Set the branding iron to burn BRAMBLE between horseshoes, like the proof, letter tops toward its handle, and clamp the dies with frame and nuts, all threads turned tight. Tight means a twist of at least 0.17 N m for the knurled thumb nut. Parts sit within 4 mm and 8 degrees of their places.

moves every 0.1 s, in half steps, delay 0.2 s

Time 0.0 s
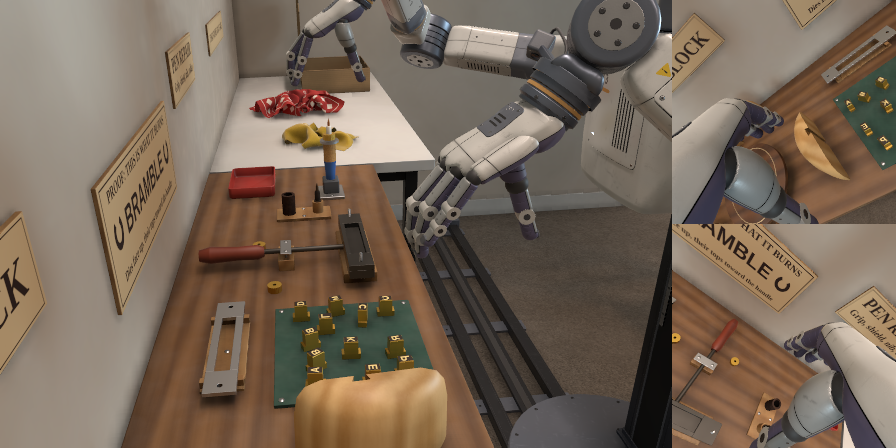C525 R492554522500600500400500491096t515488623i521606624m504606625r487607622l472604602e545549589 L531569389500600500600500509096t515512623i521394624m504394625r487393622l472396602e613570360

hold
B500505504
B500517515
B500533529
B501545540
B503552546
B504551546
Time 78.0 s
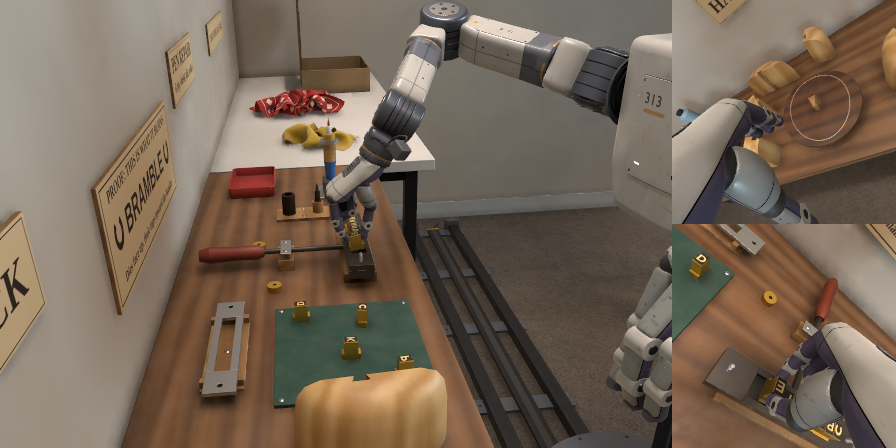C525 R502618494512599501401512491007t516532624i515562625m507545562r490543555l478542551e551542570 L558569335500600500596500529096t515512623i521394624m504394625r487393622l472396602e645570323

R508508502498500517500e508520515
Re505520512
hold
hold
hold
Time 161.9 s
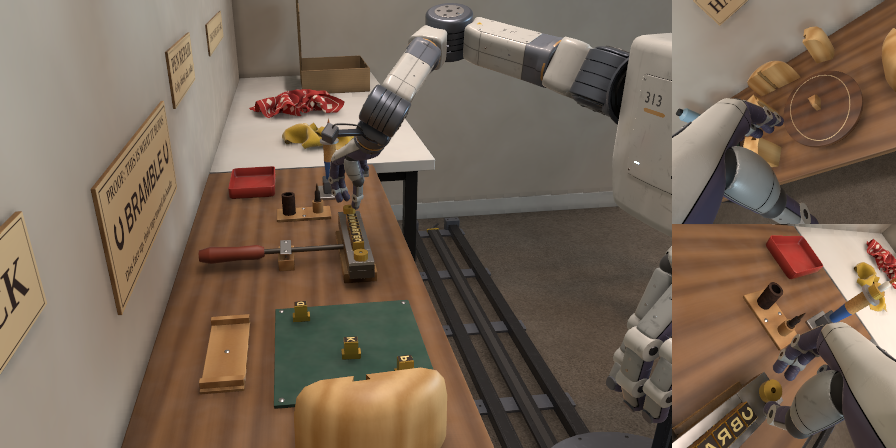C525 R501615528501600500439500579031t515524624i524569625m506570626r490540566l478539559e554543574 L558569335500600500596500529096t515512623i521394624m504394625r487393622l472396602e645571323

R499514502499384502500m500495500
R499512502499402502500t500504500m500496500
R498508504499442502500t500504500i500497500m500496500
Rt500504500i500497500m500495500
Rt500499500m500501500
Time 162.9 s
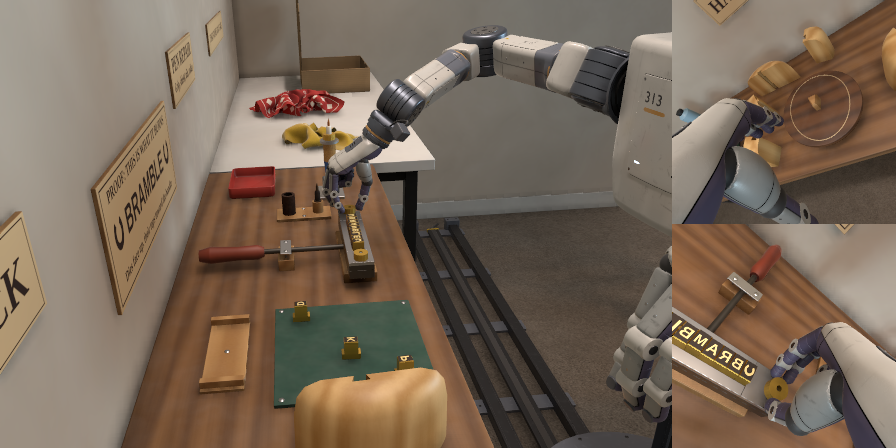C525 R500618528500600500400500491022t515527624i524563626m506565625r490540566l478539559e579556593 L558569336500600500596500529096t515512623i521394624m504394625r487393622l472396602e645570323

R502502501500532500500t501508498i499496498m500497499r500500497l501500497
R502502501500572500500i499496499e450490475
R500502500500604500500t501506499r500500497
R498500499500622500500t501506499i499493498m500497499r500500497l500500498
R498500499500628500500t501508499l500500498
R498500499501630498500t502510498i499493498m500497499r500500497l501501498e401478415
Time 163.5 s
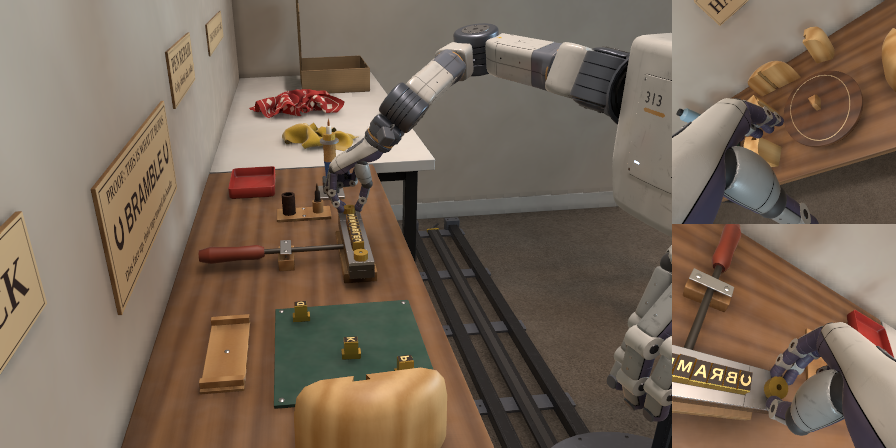C525 R501618528500600500405500532018t515530624i524563626m506564625r490540563l479539557e571554588 L558569336500600500596500529096t515512623i521394624m504394625r487393622l472396602e644571323

R500500500503630499500t502512497m500496499r500501497l501501498
R500500500503630499500t503513497i498493498l500501498e428490420
R500502500501630498500t503514496r500501497l500500498e444480428
R500502500500630500500i498492497m499496498l500500498e455470433
R500500500500632500500r500501498l500501498e468482448
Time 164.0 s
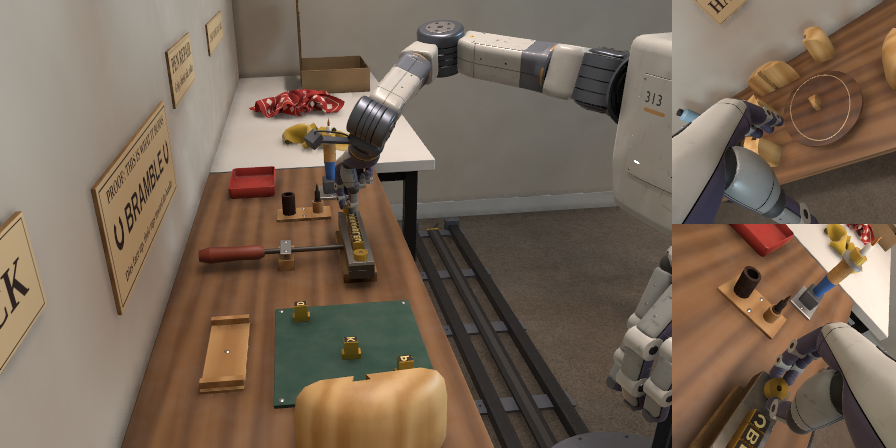C525 R501618528499600500485500599017t514530624i524561625m507563625r490541559l479540554e549550569 L558569335500600500596500529096t515512623i521394624m504394625r487393622l472396602e645570323

R500500500500630500500t503513496
R499500502498630499500
R500500500498630499500r499501499
R500500500500630500500e509516518
R500500500500630500500
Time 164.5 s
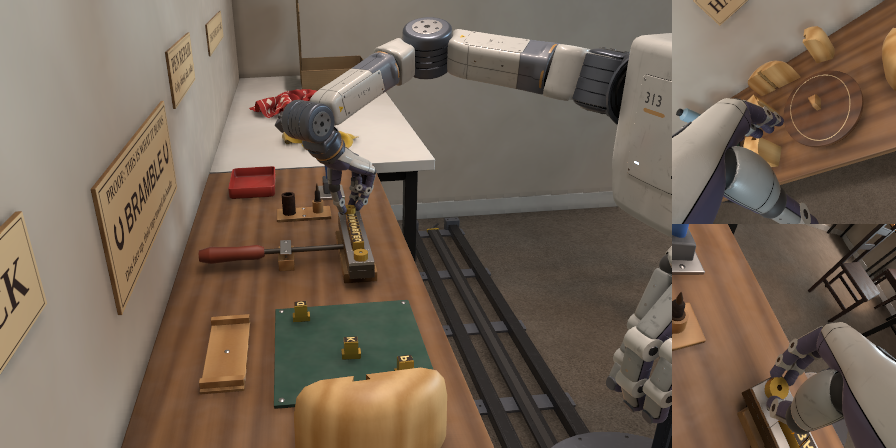C525 R500619528500600500582500557017t514530624i524562625m506563624r490542557l478541551e541549559 L558569335500600500596500529096t515512623i521394624m504394625r487393622l472396602e644571323

R500500500499630502500
R502500501499630502500t503511498
R502500501500630500500t501506499i499495499m500498500
R500500500500628500500t500501500i500499500m500499500
R500498500497606501500t500498500i500502500m500502500
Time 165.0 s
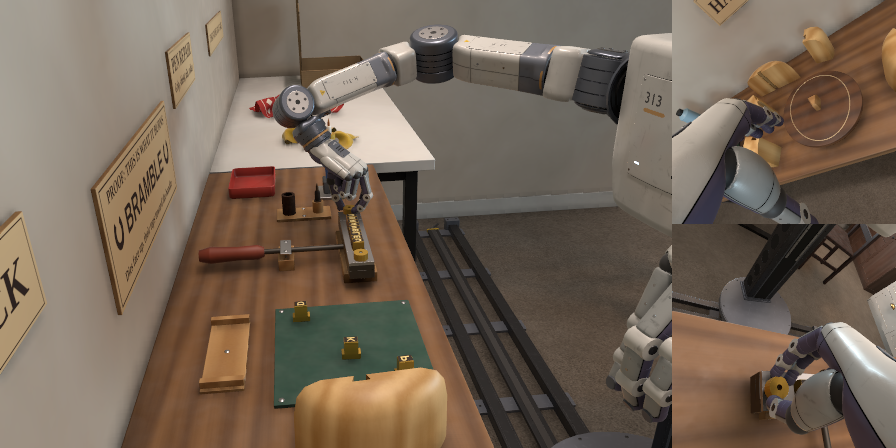C525 R500619528499600501587501451017t515530624i524562625m506563624r489542556l478541551e548553569 L558569336500600500596500529096t515512623i521394624m504394625r487393622l472396602e644571323

R500496500497560501500t500496500i500504500m500504500
R500494500500498500500t500496500i500505500m500505500
R498492499502434501500
R498490499500390500500i500503500r500498502l500499502e431490432
R499488497500372500500t501499500r500498506l501498505e427486421
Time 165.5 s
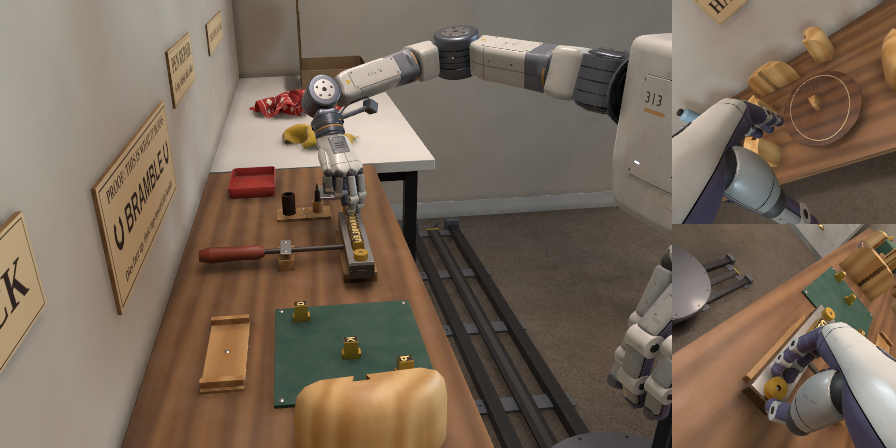C525 R501618528500600500538500408025t514526624i524566626m506567625r489542556l478541551e560554581 L559568336500600500596500529096t515512623i521394624m504394625r487393622l472396602e644571323

R501486498501368498500r500500505l500499504e436480421
R502492501503368499500m500501500r500500503
R500496500503368499500t500499500r500500502l500500502
R500500500503368499500r500500502e475468456
R500498500503368499500r500500502
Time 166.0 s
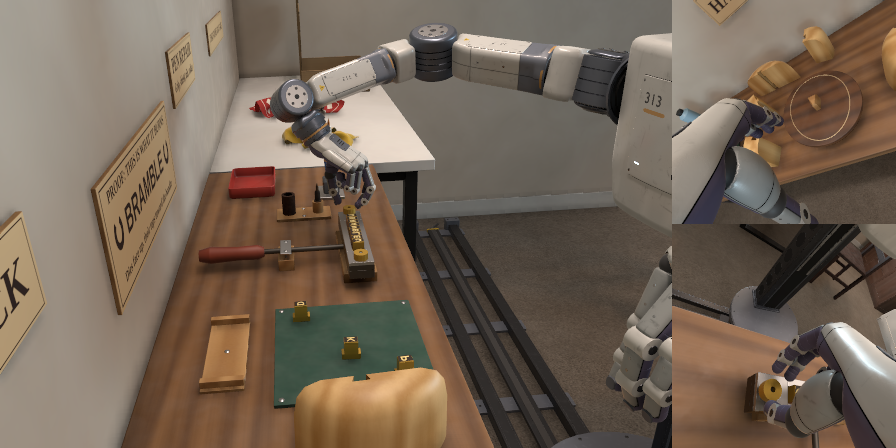C525 R500615528499600500599501483029t515525624i524569626m506569625r490541561l478540555e545551564 L558569335500600500596500529096t515512623i521394624m504394625r487393622l472396602e644571323

R500498500503370499500i499501500r500500502l501500502
R502500501503370499500r500500502e509480509
R500500500501372498500r500500502
R500500500501370498500l500500501
R500500500501370498500r500499501
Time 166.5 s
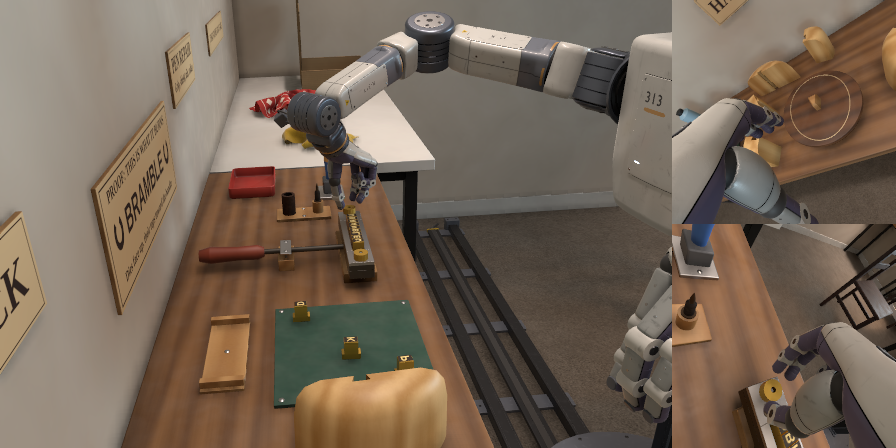C525 R500615528499600500558501581030t515524624i524570626m506570625r490541564l478540558e543545560 L558569335500600500596500529096t515512623i521394624m504394625r487393622l472396602e645570323

R502498501500370500500
R502498501500372500500l501499501
R502504501500370500500
R500510500500370500500
R499514502499374502500t500505500i500494500m500496500e604558583
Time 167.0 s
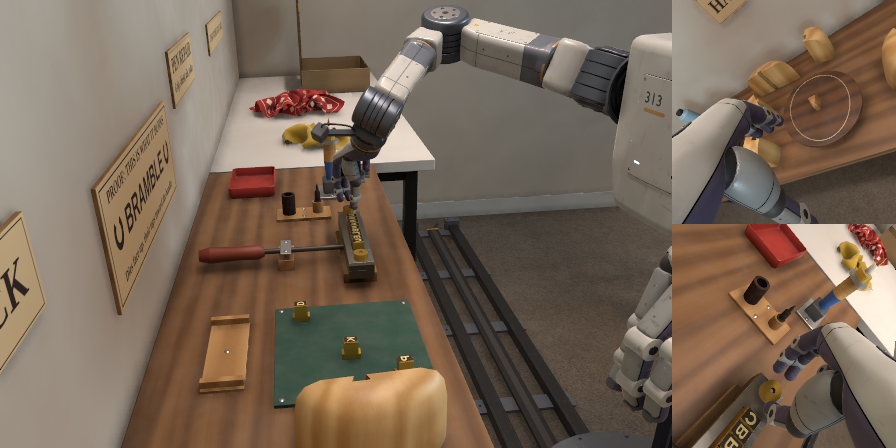C525 R500615528500600500452500588031t515524624i523570626m506570625r490540566l478539559e554544574 L558569335500600500596500529096t515512623i521394624m504394625r487393622l472396602e645571323

R499516502499380502500
R500514504499394502500t500505500i500494500m500496500
R498508504499434502500t500504500i500494500m501496500
Rt500504500i500494499m501496500
Rt500499500i500499499m500496500
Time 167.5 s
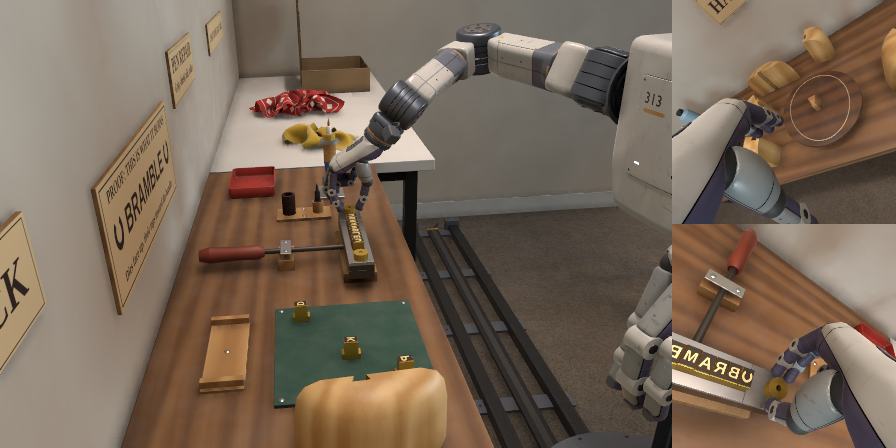C525 R501618528500600501400500503022t515529624i523564626m506566625r490540566l479539560e576555592 L558569336500600500596500529096t515512623i521394624m504394625r487393622l472396602e644571323

Rt500502499i500497499m499500500
Rt500508498i499495499m500498499l500500499
R500502500500500500500t501514496i499492498m500497498r500500497l500500497
R500502500500510500500t501514496i499492498m500495498l501500497
R500502500500546500500r500500497
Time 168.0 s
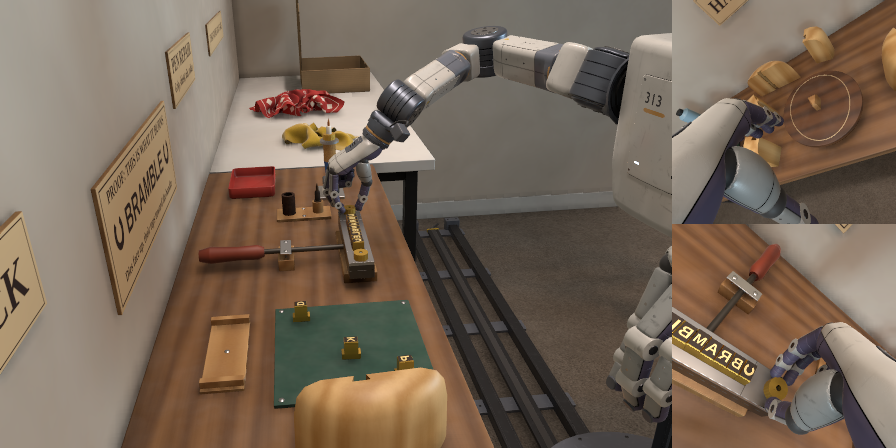C525 R501618528500600500400500492018t515529624i524562626m506563625r490540566l479539559e579556593 L558569336500600500596500529096t515512623i521394624m504394625r487393622l472396602e644571323

R500502500500586500500r500500497l501501497e437490469
R498502499500614500500t502514496i498491497m500495498
R498502499500624500500m500494498r500500497
R498500499500630500500r500501497l500500498e396478417
R500502500500632500500l500500498
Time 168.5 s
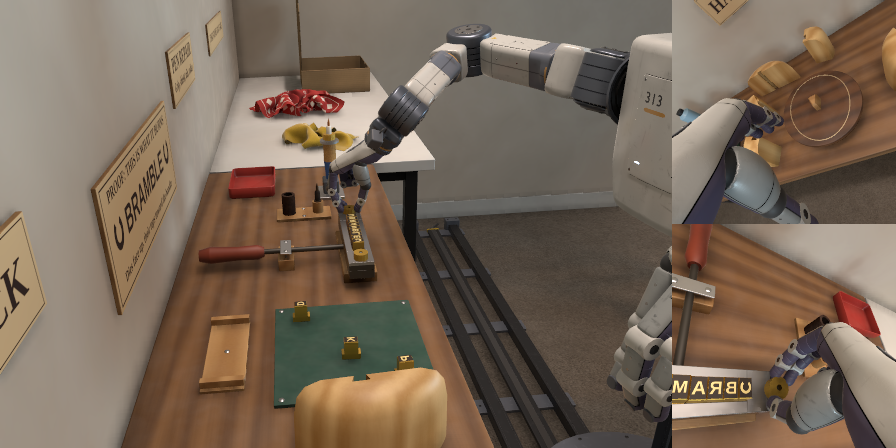C525 R501619528500600500413500549017t514530624i524562626m506563625r490540561l479540555e569555587 L558569335500600500596500529096t515512623i521394624m504394625r487393622l472396602e644571323

R500500500501632498500e420486418
R500502500501630498500t504515496r500501498l500501498e433478420
R500502500501630498500e444468423
R500500500500632500500e461478440
R500500500500632500500r500501499l500501499e473486455
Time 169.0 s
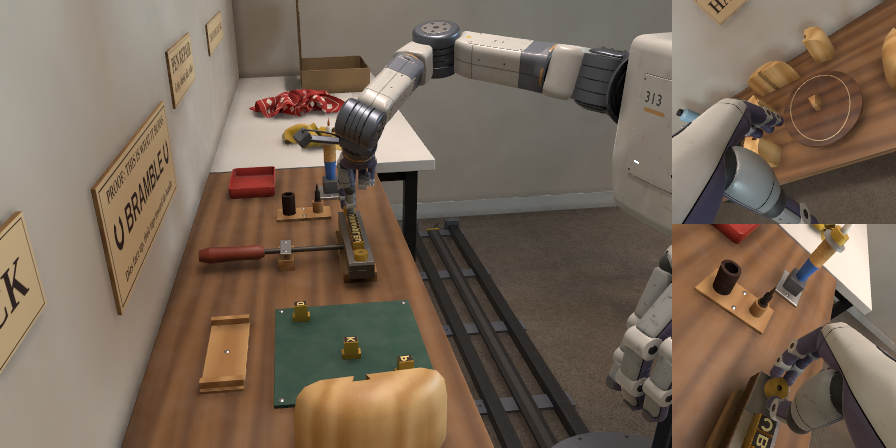C525 R501619528500600500505500600017t514530624i524561625m506562625r490541558l478540552e548550568 L558569335500600500596500529096t515512623i521394624m504394625r487393622l472396602e645570323

R499502502500630500500
R499500502500628500500e492510489
R499500502497630501500r499501499
R499502502497630501500
R499502502499630502500
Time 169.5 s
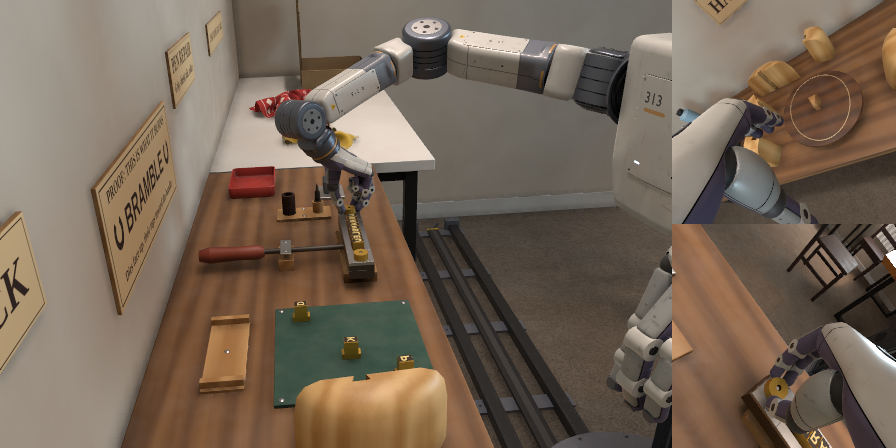C525 R501619528500600501592500540017t515530624i524562626m506562625r490542556l478541551e541548558 L558569335500600500596500529096t515512623i521394624m504394625r487393622l472396602e645571323

R500502500500630500500
R500500500500630500500t503512497i498492498m500495498
R499500502499630502500t501505499i499497499m500498499
R501500503499628502500t500499500i500501500m500501500
R502498501497590501500t500497500i500503500m500503500
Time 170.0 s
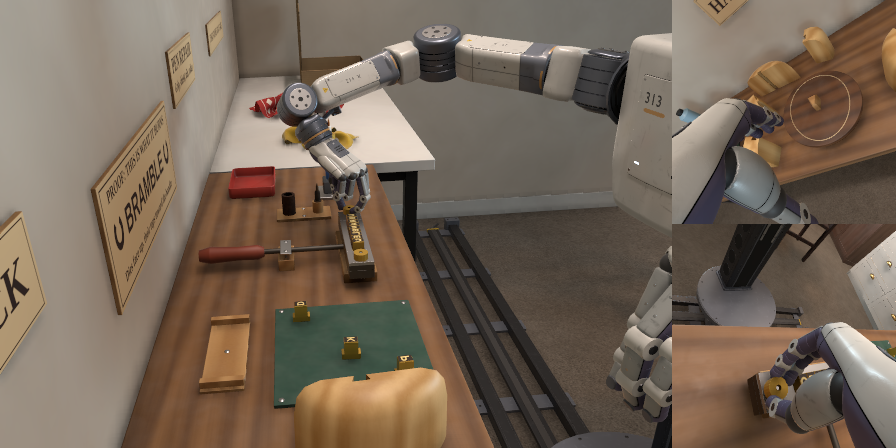C525 R500619528500600501576501435017t515530624i524562626m506562625r490543556l478542551e549552569 L558569335500600500596500529096t515512623i521394624m504394625r487393622l472396602e644571323

R500496500497538501500t500495500i500504500m500504500
R498494499499470502500t500494500i500508500m500506500r500500503l500499503
R498492499501414503500t500497500i500505500r500499504e440488446
R499488497500380500500m500502500r500498507l501498506e425480422
R499484497500370500500l501499504
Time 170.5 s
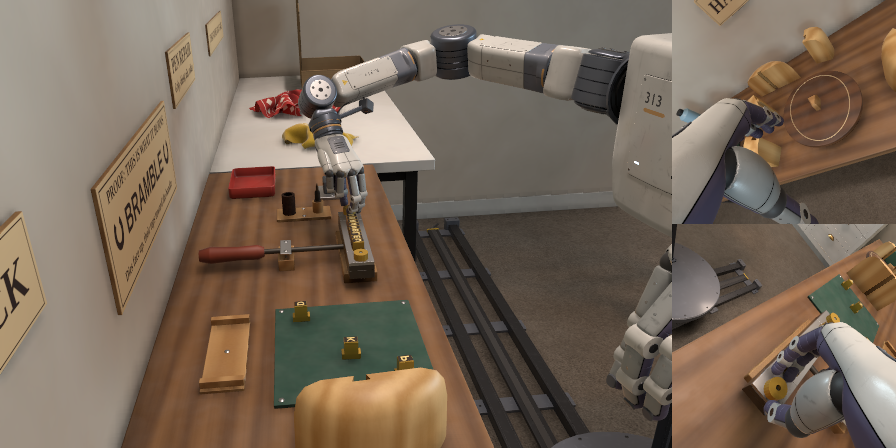C525 R501618528500600500549500413029t515524624i524568626m507568625r490542557l478541552e559554580 L558568336500600500596500529096t515512623i521394624m504394625r487393622l472396602e644571323

R501486498500368500500r500500504l500500503
R500494500503368499500r500500502l500500502
R500498500503368499500r500500502
R500500500503366499500e482468464
R500500500503368499500r500500502l501500501e495458479
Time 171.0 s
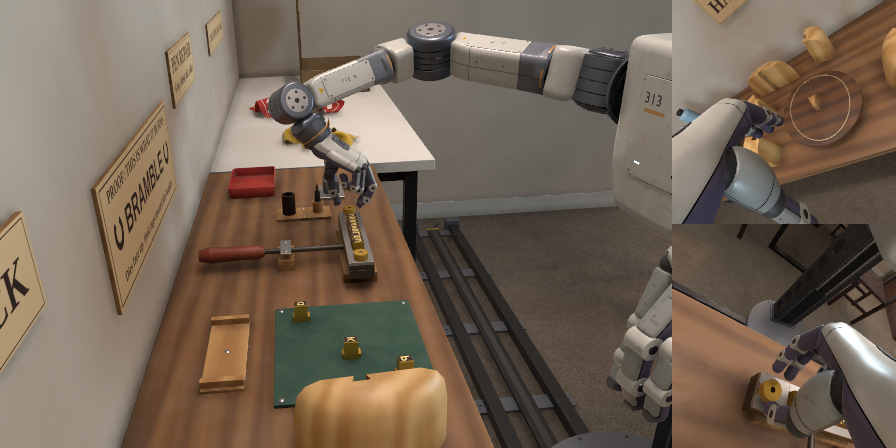C525 R500615528499600500600501503031t515524624i524570626m507569625r490541564l478540558e544550563 L558569336500600500596500529096t515512623i521394624m504394625r487393622l472396602e644571323

R502498501503368499500l501500501
R500498500501370498500
R500500500501370498500e523478529
R500502500500370500500
R500500500500372500500
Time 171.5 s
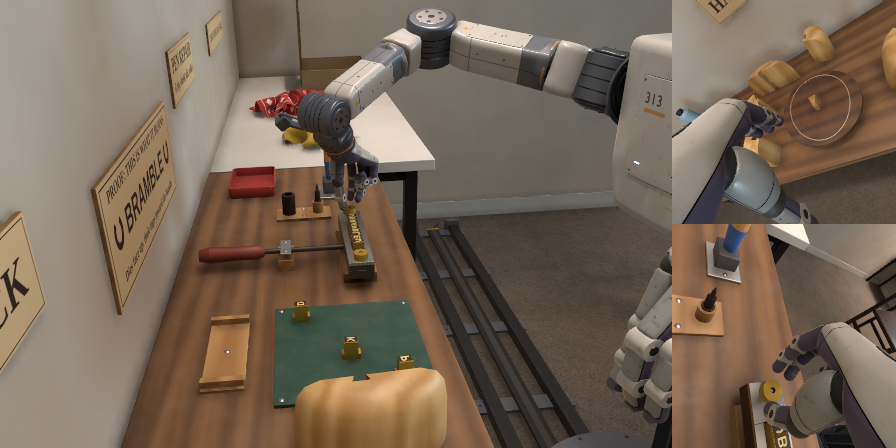C525 R500615528500600500540500592031t515524624i524570626m507569625r490541566l479539559e543544560 L558569335500600500596500529096t515512623i521394624m504394625r487393622l472396602e644571323

R500498500500370500500
R502500501500370500500e575526587
R502506501500370500500e590552594
R502512501499372502500t500504500i500495499m500497500
R499514502499378502500t500505500i500493499m500496500
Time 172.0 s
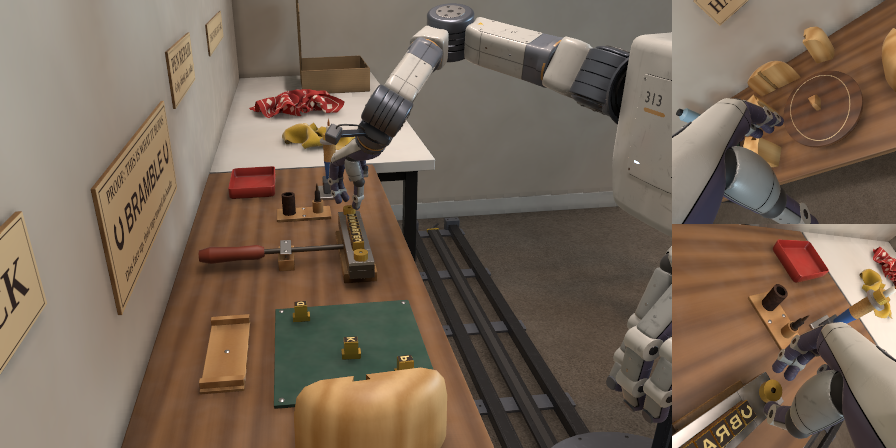C525 R501615528501600500435501576031t515524624i524570626m507569625r490541566l479539559e555543575 L558569335500600500596500529096t515512623i521394624m504394625r487393622l472396602e645570323

R499514502499382502500t500505500i500494500m500496500
R496512503499408502500t500504500i500496500m500496500
R498506504499452502500t500504500i499496500m500496500
R498502504499486502500t500499500i499500500m500498500
Rt500505498i499498499r500500499
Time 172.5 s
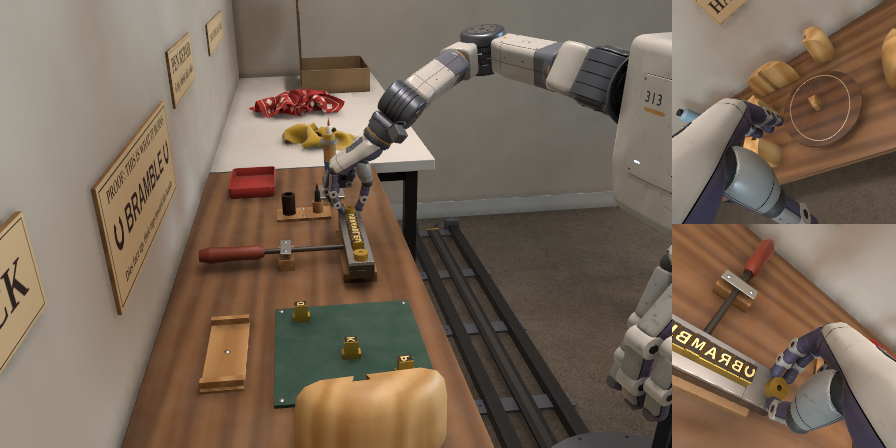C525 R501618528500600501400500494020t515529625i524563625m507565625r490541566l479539559e577555592 L558569336500600500596500529096t515512623i521394624m504394625r487393622l472396602e645570323

R499502502t501511497i499495499m500497499r500500497l500500498
Rt501515496i499493498m499495498
Rr500500497l501500497
R499502502501524498500t500515496i499492498m500494498r500500497
R499502502499564497500t500514496m500495498l501501498e455494478
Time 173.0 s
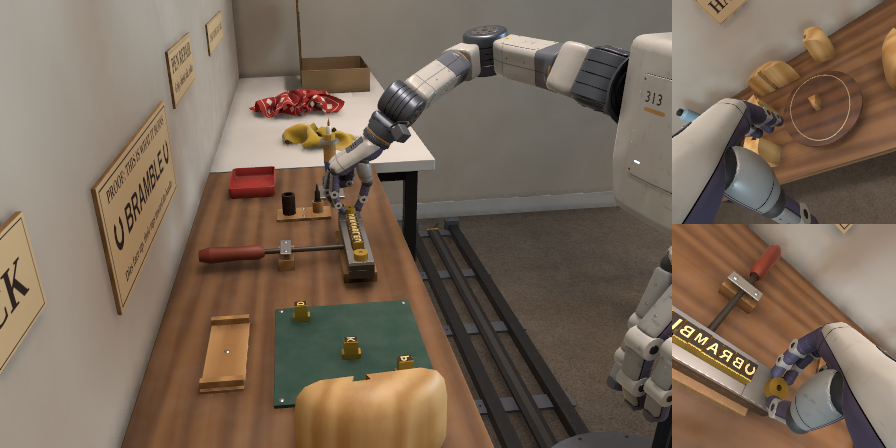C525 R501619528499600500400499492018t515530624i524562625m506563625r490541564l478539557e579556593 L558569335500600500596500529096t515512623i521394624m504394625r487393622l472396602e645570323

R498502499500600500500r500500497l500500498
R498502499500618500500l500500498
R500502500500626500500
R499502502500630500500t502514496r500501497l500501498
R499502502503632499500e409482413
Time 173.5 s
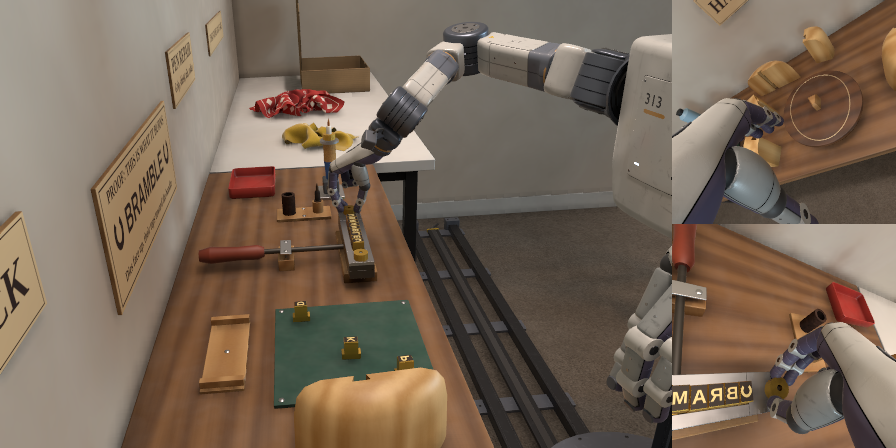C525 R501619528500600499417500556017t514530624i524562626m506563625r490540560l479540554e566553586 L558569335500600500596500529096t515512623i521394624m504394625r487393622l472396602e644571323

R500502500503630499500
R500502500501630498500t503514496r500501498l500501498e440476423
R502502501500630500500e455468433
R502500501500630500500
R500502500500630500500e478506467
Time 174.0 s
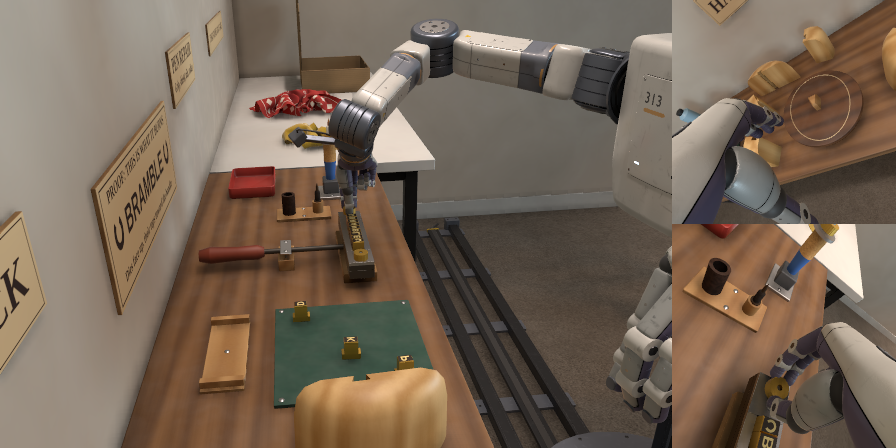C525 R500619528500600500515500599017t514530624i524562626m506563625r490542557l478541551e546550566 L558569335500600500596500529096t515512623i521394624m504394625r487393622l472396602e644571323

R500502500498630499500
R500502500498630499500
R502502501500628500500
R502502501499630502500
R502502501499632502500e534510553
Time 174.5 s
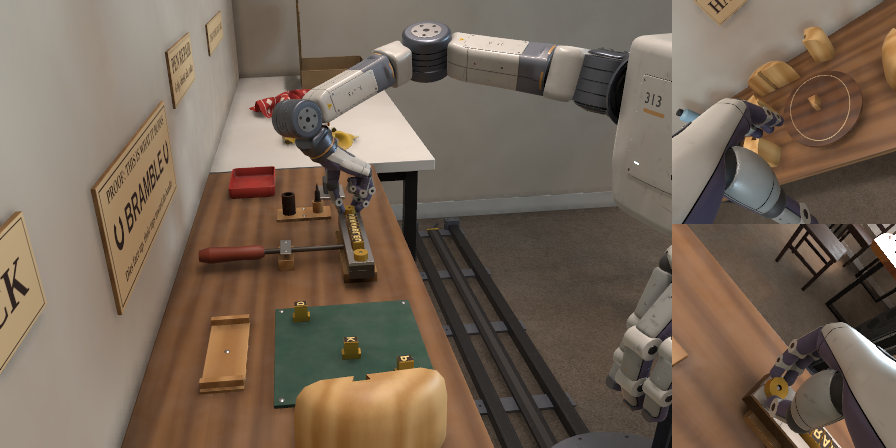C525 R500619528500600500595500531017t515530624i524562626m506563625r490542556l478542551e541550559 L558569336500600500596500529096t515512623i521394624m504394625r487393622l472396602e644571323

R500502500499630502500
R500502500499630502500t501509498i499495499m500497499r500501500
R500502500499630502500t500502500i500499500m500499500r500501500
R500500500496616503500t500498500i500502500m500502500r500499500
R500498500496570503500t501497500i500504500m500504500r500499500
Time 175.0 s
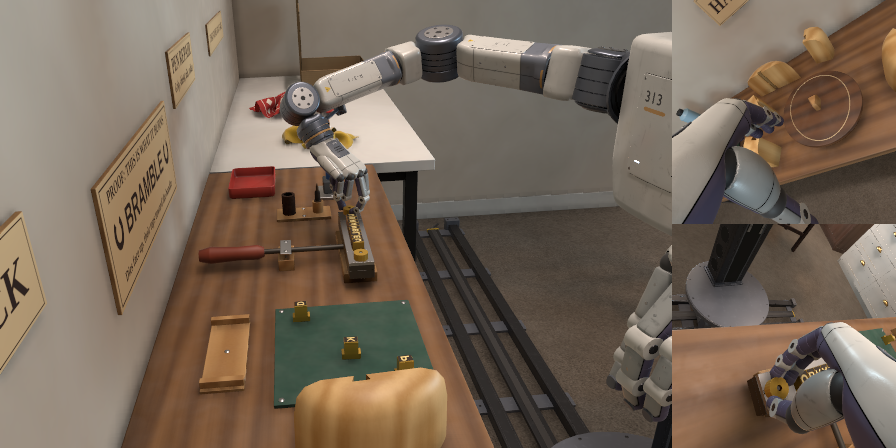C525 R501619528501600501570501429017t514530624i524562626m506563625r490542556l478542551e550553571 L558569336500600500596500529096t515512623i521394624m504394625r487393622l472396602e645570323

R500496500499512502500t501495500i500508500m500506500r500499501l500500501
R498492499501446503500t501495500m500506500r500500503l500499503
R499490497501398503500t500497500m500503501r500499504l501497504
R499486497500376500500i500501500r500499507l501498505
R498486499501370498500l501499503e435488423
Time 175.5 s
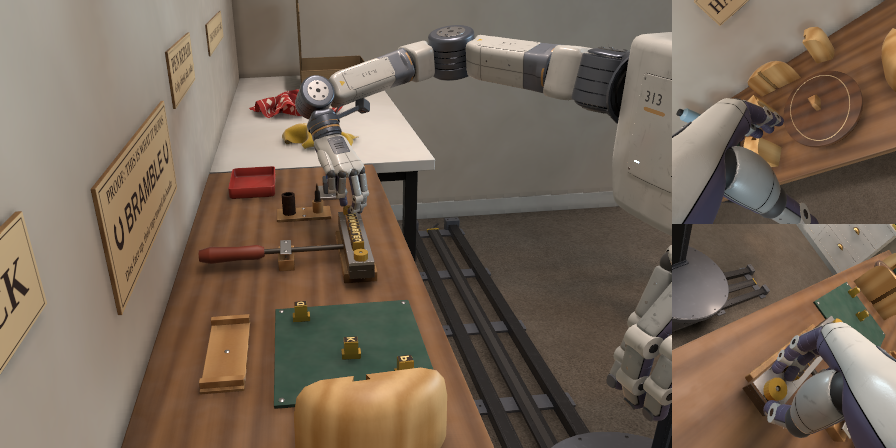C525 R501618528500600500556501417030t515524624i524570626m506570625r490542558l478541553e558554579 L558569336500600500596500529096t515512623i521394624m504394625r487393622l472396602e645570323

R500490500501370498500r500500504e446480429
R500496500501368498500r500500502l500500502e461476440
R500498500500368500500r500500502e472466453
R500498500502368501500
R500498500502368501500l500500502
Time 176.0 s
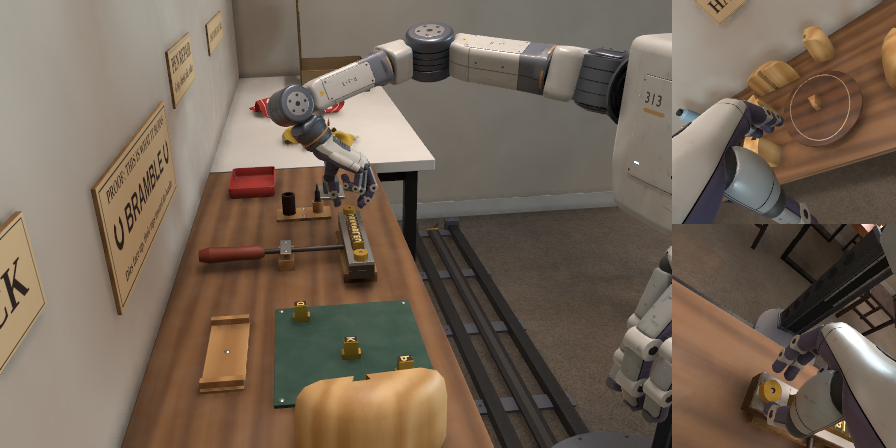C525 R501616528500600500599500512031t515523624i524570626m506570626r490540565l479539557e543551562 L558569335500600500596500529096t515512623i521394624m504394625r487393622l472396602e644571323

R500500500503370499500
R500500500501370498500e515480519
R500500500501370498500
R500500500500372500500
R502500501500370500500
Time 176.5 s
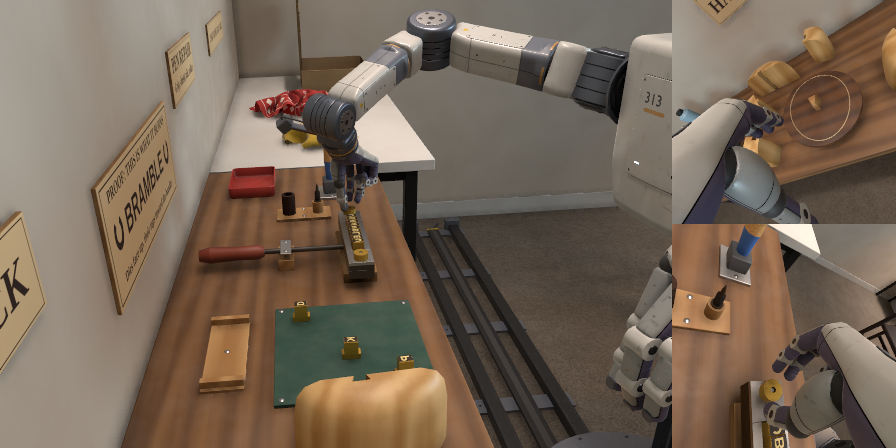C525 R500616528500600500532500595031t515523624i524570626m506570626r490540566l478539559e543545561 L558569335500600500596500529096t515512623i521394624m504394625r487393622l472396602e644571323

R502500501500372500500
R500502500500370500500
R500508500500370500500
R500514500499374502500t500505500i499493500m500494500e604558587
R501516503499380502500
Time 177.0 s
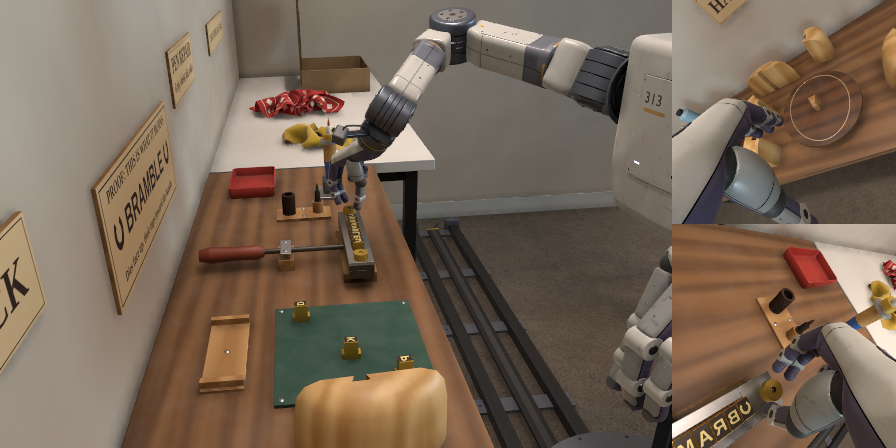C525 R501616527501600500429501570031t515523624i524570626m506570626r490540566l478539559e557545577 L558569335500600500596500529096t515512623i521394624m504394625r487393622l472396602e645571323

R500516504499388502500t500505500i500493499m500494499
R498508504499424502500t500505500i500493499m500499499
Rt500504500i500498500
Rt500501500i499498500m500499500
Rt501507498i499496498m500496499r500500499l501500499
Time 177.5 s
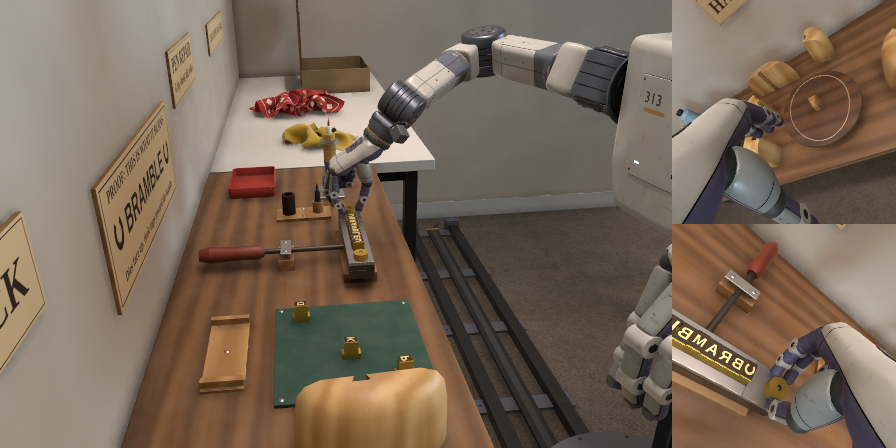C525 R501619528500600501400500492020t515529625i524563626m506564625r490540566l478539559e578556592 L558568336500600500596500529096t515512623i521394624m504394625r487393622l472396602e645571323

Rt501512496i499493497m500494498r500500497l501500497
R499502502500500500500t501514495i499492497m500493497
R499502502500504500500i499493498m500494498r500500497
R500502500500538500500t501514496i499492498m500494498r500500497l501501497
R500502500500580500500e443492471
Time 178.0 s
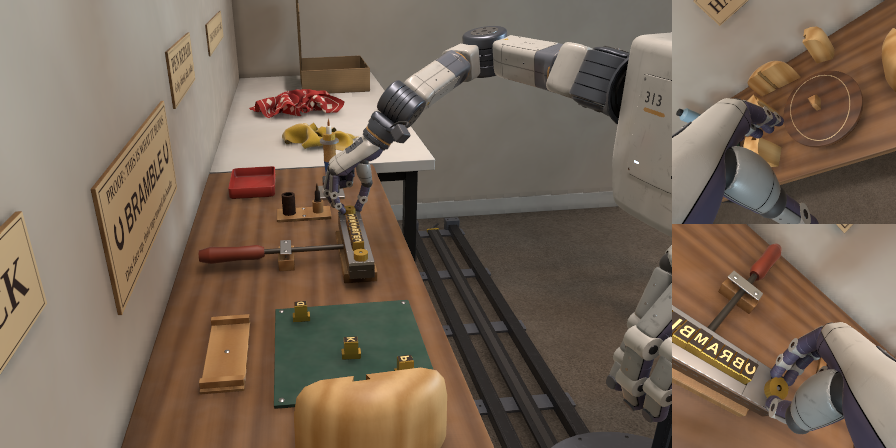C525 R501619528500600500400500492017t515530624i524562625m506562625r490540563l479539557e579556593 L558569336500600500596500529096t515512623i521394624m504394625r487393622l472396602e645571323

R500502500500610500500r500500497
R498502499500624500500r500500497l500500498
R500500500500630500500
R500500500501630498500i498493498r499501497l500500498e402484413
R500502500501630498500
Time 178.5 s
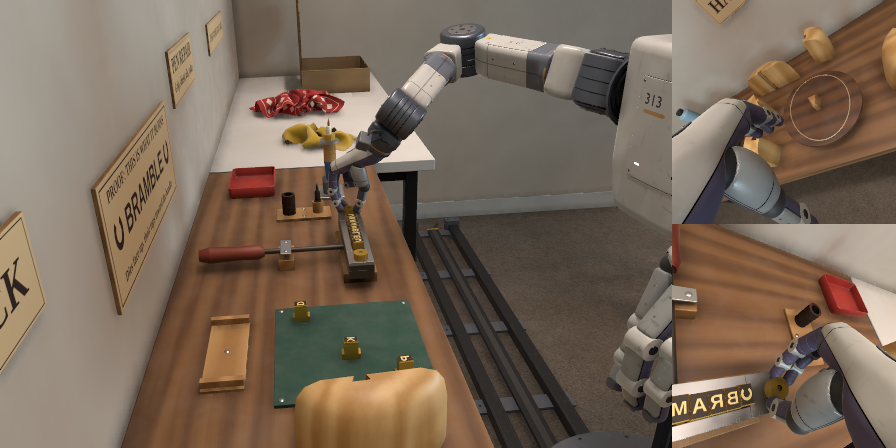C525 R501619528499600500423500564017t514530624i524561625m506563625r491540559l479540553e565554584 L558569335500600500596500529096t515512623i521394624m504394625r487393622l472396602e644571323

R500502500501630498500e432480421
R500502500500632500500t503514496r500501499l500501499e443468422
R500500500500630500500e458470437
R500500500500632500500e469478449
R500502500500630500500r500501499l500501500
